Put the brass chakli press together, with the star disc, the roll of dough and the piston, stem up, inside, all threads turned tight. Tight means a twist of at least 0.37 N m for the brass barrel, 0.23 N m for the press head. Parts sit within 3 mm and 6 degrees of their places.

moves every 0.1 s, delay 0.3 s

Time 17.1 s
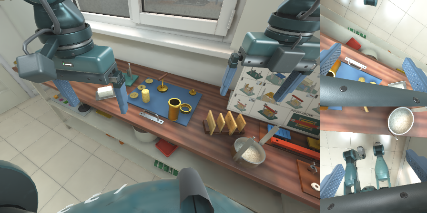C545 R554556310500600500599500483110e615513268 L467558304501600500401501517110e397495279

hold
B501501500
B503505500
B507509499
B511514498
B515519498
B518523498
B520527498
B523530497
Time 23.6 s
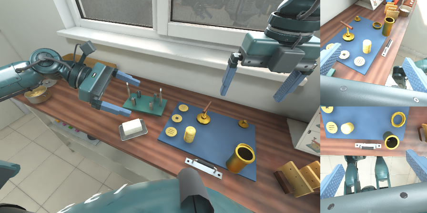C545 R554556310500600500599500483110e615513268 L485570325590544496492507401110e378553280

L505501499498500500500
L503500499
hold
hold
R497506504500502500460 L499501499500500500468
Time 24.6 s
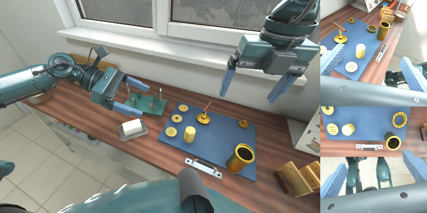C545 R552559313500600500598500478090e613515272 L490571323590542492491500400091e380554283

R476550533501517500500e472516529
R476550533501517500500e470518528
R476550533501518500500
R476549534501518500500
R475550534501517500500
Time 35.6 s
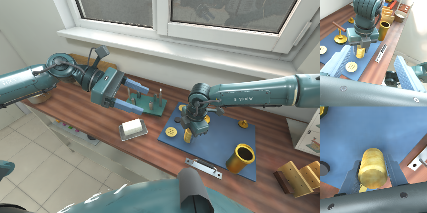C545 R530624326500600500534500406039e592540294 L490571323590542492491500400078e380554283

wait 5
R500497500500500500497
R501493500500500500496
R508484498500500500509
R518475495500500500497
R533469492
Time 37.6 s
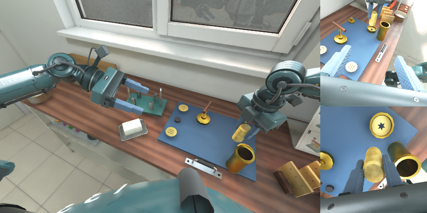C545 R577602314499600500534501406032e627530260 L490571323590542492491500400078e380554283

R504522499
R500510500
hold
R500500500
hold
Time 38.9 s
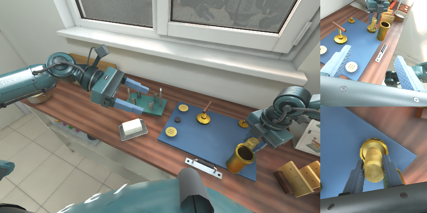C545 R584617313500600500534500406032e629536257 L490571323590542492491500400078e380554283

hold
R500501500500500500518
hold
hold
hold
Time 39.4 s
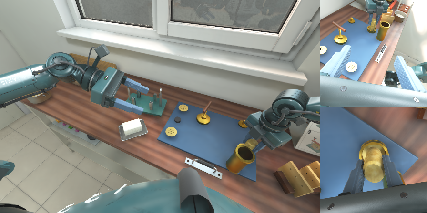C545 R584618313500600500534500406033e629537258 L490571323590542492491500400078e380554283

hold
hold
R500495500
R500488500
R500478501
R498469499
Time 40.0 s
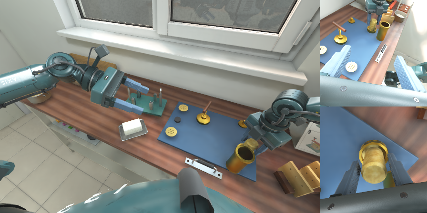C545 R584618313500600500534500406050e629537257 L490571323590542492491500400078e380554283

R486462490e501482493
R474461479500500500520
R465470471
R465484470
R474499478499500500500
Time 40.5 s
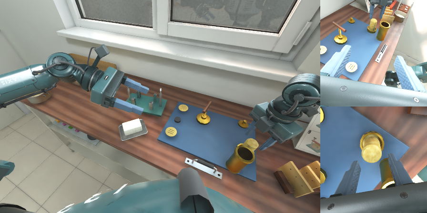C545 R579602309500600501534501406052e629530254 L490571323590542492491500400078e380554283

R485507488
R494508495
hold
hold
hold
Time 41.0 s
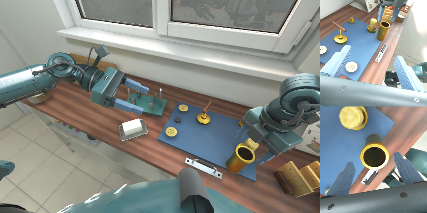C545 R568600299501600500534500406070e628529256 L490571323590542492491500400078e380554283

R500504500
R500509500
R500516500
R500520500
R500518499
R500513500
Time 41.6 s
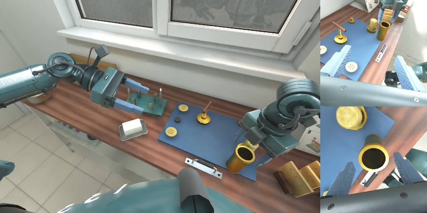C545 R568604299500600500534500406070e628530257 L490571323590542492491500400078e380554283

hold
hold
R500500500
R500500500500500500476
hold
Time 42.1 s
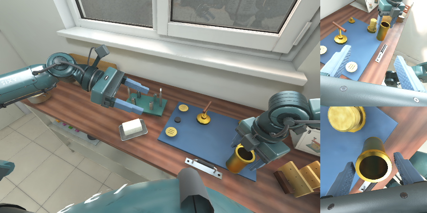C545 R567609299500600500534500406070e628533258 L490571323590542492491500400078e380554283

hold
hold
hold
hold
hold
hold
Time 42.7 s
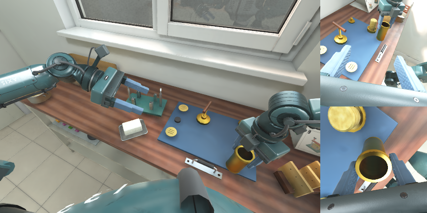C545 R568609299500600500534500406055e628533258 L490571323590542492491500400078e380554283

R500497500 L506504500
R500492500 L514508499
R501477501e502490494 L526516497
R503462503e502484491 L537522496
R510448510e502480487 L546527496
R519446518e503484486 L551530496
R530459527e502491490 L553531495
R536479532e501497496 L554531495
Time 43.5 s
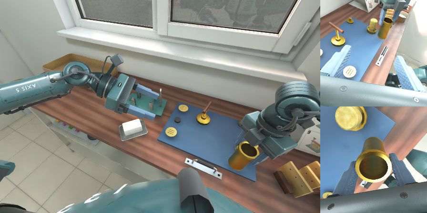C545 R568599299500600500535500406055e629528255 L503579322590542492491500400078e389560293

R530499525e501502499 L554532496
R516510514e501504501 L553532496
R506509505e501503500 L553532496
R501503501 L553532496
R500500500 L554532496
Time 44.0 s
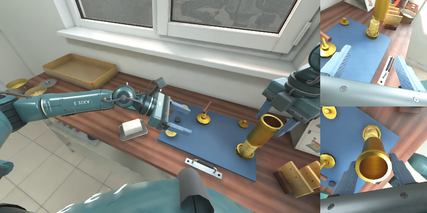C545 R582585312500600499534499406055e629526253 L531596320590542491490500400078e411569308

L553531496500499500500e553516506
L549530497e550515502
L543527498
L532520499
L520512499
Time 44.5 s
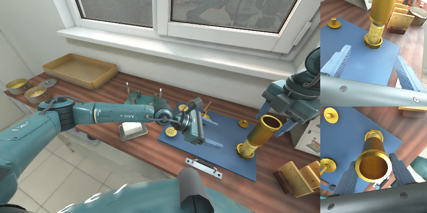C545 R583587313500600500534500406055e629526253 L558612317590543491490500400078e438578313

L508506501
hold
hold
hold
R500503499 L504504499
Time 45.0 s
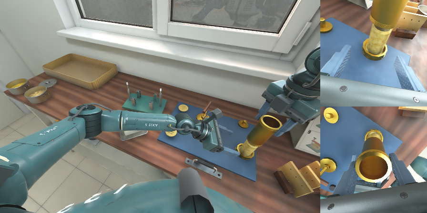C545 R583587313500600500534500406055e629526253 L571620316590543492491500400078e448582311

R500509499501500501500 L510510497
R501520499 L517515494
R501527499 L521517494
R500528499 L521514495
R499525499 L520509497
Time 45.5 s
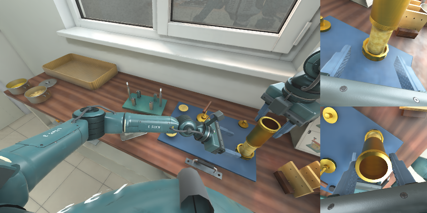C545 R583591313499600501534501406055e630528252 L574623315590543492491500400078e452584310

R499518500 L517505498
R500512500 L514504498
R500506500 L508502499
L503500500
hold
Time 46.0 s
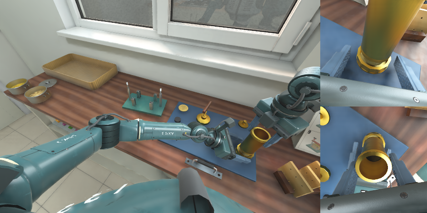C545 R583603312499600501534501406055e630532254 L584628313590543492491500400078e462587306

L500499500500500500473
hold
hold
hold
hold
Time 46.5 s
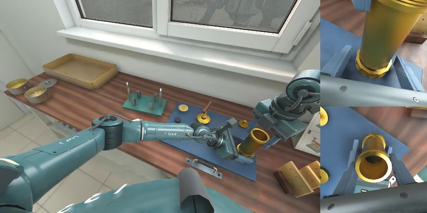C545 R583604312499600501534501406055e630533254 L585628313590543492491500400067e463587306

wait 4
R501500500
hold
hold
hold
R499499500
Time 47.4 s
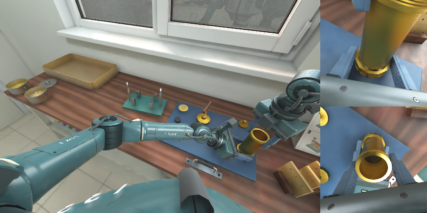C545 R583604312499600501534501406055e630533254 L585628313590543492491500400060e463587306

hold
R499499501
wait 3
R500502500
R500505499
R500506499
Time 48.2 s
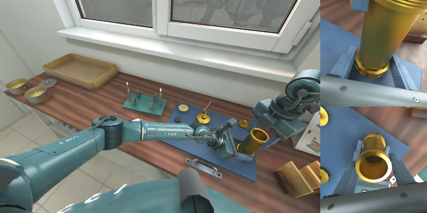C545 R583604313499600501534501406055e630533254 L585628313590543492491500400060e463587306

R500505500e499499502
Re498497503
R500501500
hold
hold
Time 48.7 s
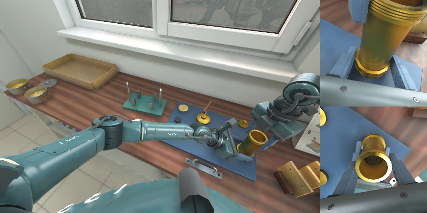C545 R583607313499600500534500406055e629533255 L585628313590543492491501400060e463588305

hold
R500501500500522499500
R500501500500545499500
R500501500500556500500
R500501499500557500500e500497499
R500501499500557499500
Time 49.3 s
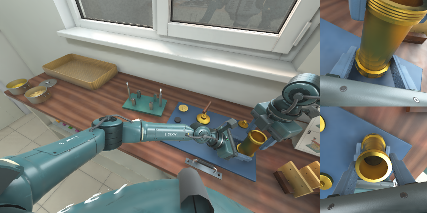C545 R583607313500600500505500400055e629533255 L585628313590542492491500400060e463588305

R500501499499557499500
R500501499499557499500
R500501499499557500500e498498503
R500501499499557499500
R500501499499557499500 L500500501
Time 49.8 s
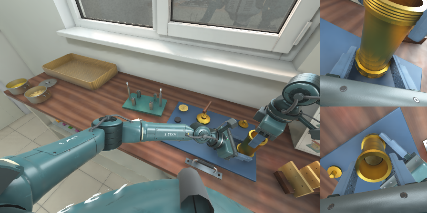C545 R583606313500600501418500443055e629532255 L585628313590543492491500400060e463588305

R500501499499557500500
R500501499499557500500e498498503
R499501499499557500500
R499501499499557500500
R499501499499557501500e499497501
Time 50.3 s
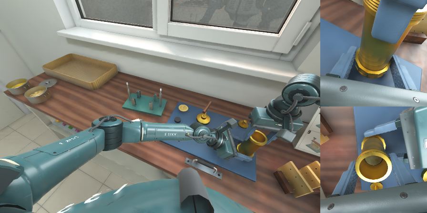C545 R583607313500600501409500541055e629532255 L585628313590543492490500400060e463588305

R499501500499557501500
R499501500499557501500
R499501500499557501500
R499501500499557501500
R499501500499554501500e499498501
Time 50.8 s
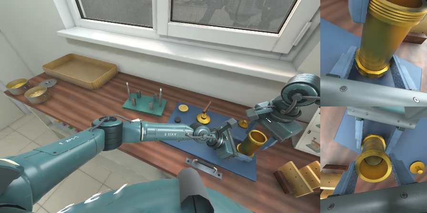C545 R583607313501600500487500599055e629531256 L585628313590543491490500400060e463588305

R499501500499535501500
R499501500500514501500
hold
hold
R499502501499500501510
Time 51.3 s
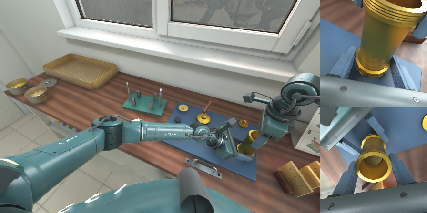C545 R583607313501600500555500583055e628530256 L585628313590543491490500400060e463588305

R499502500500500501509
hold
hold
R500499501
hold
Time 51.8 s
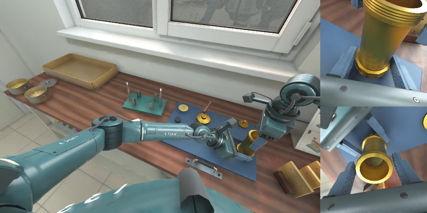C545 R583607312500600500556500583064e629530256 L585628313590543492491500400060e463588305

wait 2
R500500500500475500500
R501500500500450500500
R501500500500438500500e500500500
R500500500500438500500
R500500500500438500500
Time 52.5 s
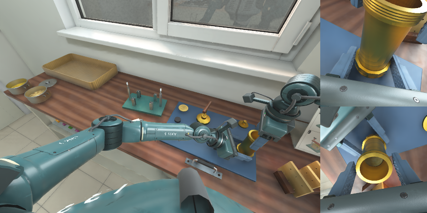C545 R583607313500600500535500594064e629531256 L585628313590543492491500400060e463588305

R500500500500438500500
R500500500500437500500e500500500
R500500500500437500500
R500500500500437500500
R501500500500438500500e500500500
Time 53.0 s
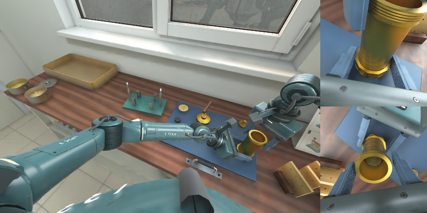C545 R583607313501600500432501573064e629532256 L585628313590543492491500400060e463588305

R500500501500437500500
R500500501501438500500
R500500500500438500500
R500500500500438500500e500501500
R500500500500437500500
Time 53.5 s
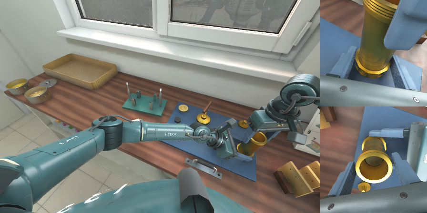C545 R583607313501600500405501470064e629532256 L585628313590543492491500400060e463588305

R500500500500437501500e500498499
R500500500500437500500
R500500501500437500500
R500500500500437500500
R501500499500442500482e501500498
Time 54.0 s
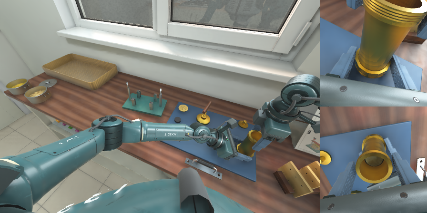C545 R583607313500600500484500401064e629532256 L585628313590543492491500400060e463588305

R500500500500463500500
R500500500500485500500
R500500500
R500500500500504500500
R500500500500525500500
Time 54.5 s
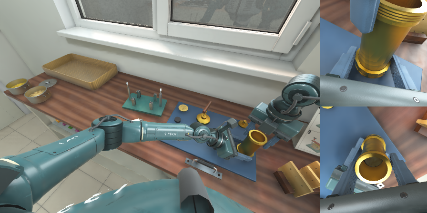C545 R583607313500600500567500426055e629533256 L585628313590543492491500400060e463588306

R500500500500548500500
R500500500500560500500e500499500
R500500500500562500500
R500500500500562500500e499497501
R500500500500562500500
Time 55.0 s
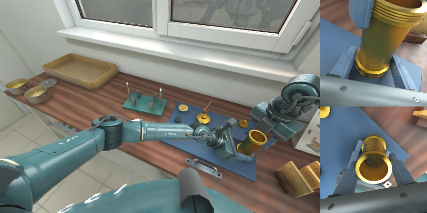C545 R583607313500600500529500404054e629533255 L585628313590543492491500400060e463588305

R500500501500562500500
R500500501500562500500e498498503
R500500501500563500500
R500500501500563500500
R500500501500562500500e499498501
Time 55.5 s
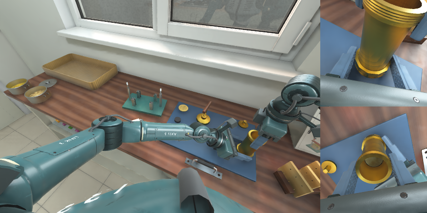C545 R583607313500600500427500431054e629532256 L585628313590543492491500400060e463588305

R500500501500562500500
R500500501500562500500
R501500501500562500500
R501500501500563500500e499497501
R501500501500563500500
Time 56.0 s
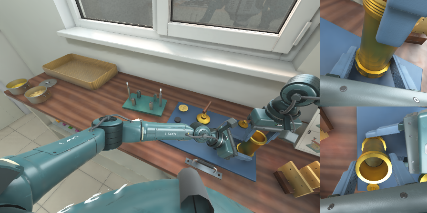C545 R583607313500600500406501535054e629532256 L585628313590543492491500400060e463588306

R501500500500562500500
R501500500500563500500e500497499
R501500500500562500500
R501500500499558500500
R501500500499538500500
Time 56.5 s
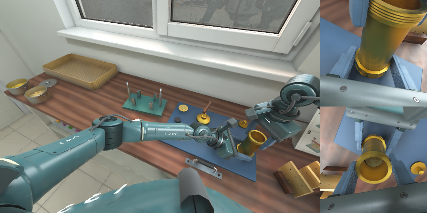C545 R583607313500600500490500599054e629531256 L585628313590543492491500400060e463587306

hold
hold
R501500500500500500500
R501500500500500500510
hold
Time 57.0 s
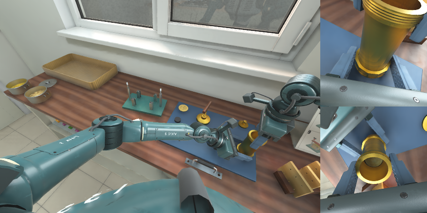C545 R583607313500600500554500584054e629531256 L585628313590543492491500400060e463587306

hold
hold
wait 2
R499500499500475500500
R499500499500450500500e500500500
R500500500500438500500
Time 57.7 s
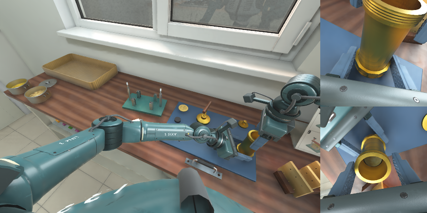C545 R583607313500600500554500584064e629531256 L585628313590543492491500400060e463588305

R500499500500438500500
R500500500500438500500e501500499
R500500500500437500500
R500500500500437500500
R500500500500437500500e500499500
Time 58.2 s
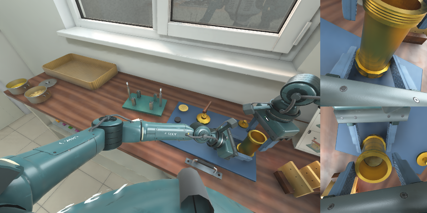C545 R583607313500600499468501595064e629531256 L585628313590543492491500400060e463588305

R500500500500438500500
R499500500500437501500
R500500499500437501500
R500500500501437500500e501500498
R500500500501437500500
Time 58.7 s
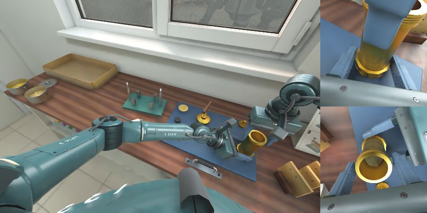C545 R583607313501600500401501513064e629532256 L585628313590543492491500400060e463588305

R500500500500438500500
R500500500500438500500
R500500500500437500500e500499500
R499500500500437500500
R499499500500437500500
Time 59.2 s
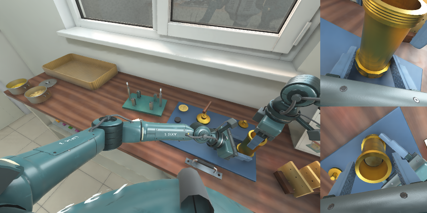C545 R583607313500600500446500416064e629533256 L585628313590543492491500400060e463588305

R500500500500437500500
R500500500500441500481e499499501
R500500500500463500500
R500500500500485500500
R500500500
